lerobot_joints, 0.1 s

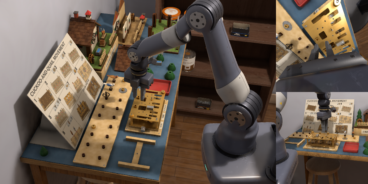R joints 34 35 94 -1 51 85, 412 -241 104, -1 0 -100, -87 49 1, 24. Torso joints 532. Camera 461 956 1160, -3 -76 -65, -100 3 0
{"j1.pos": 34.2, "j2.pos": 35.2, "j3.pos": 93.8, "j4.pos": -0.6, "j5.pos": 51.3, "j6.pos": 85.4, "grip.pos": 22, "t1.pos": 532.0}

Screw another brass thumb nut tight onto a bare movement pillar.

{"j1.pos": 28.7, "j2.pos": 38.4, "j3.pos": 88.1, "j4.pos": -0.5, "j5.pos": 53.8, "j6.pos": 65.8, "grip.pos": 22, "t1.pos": 532.0}
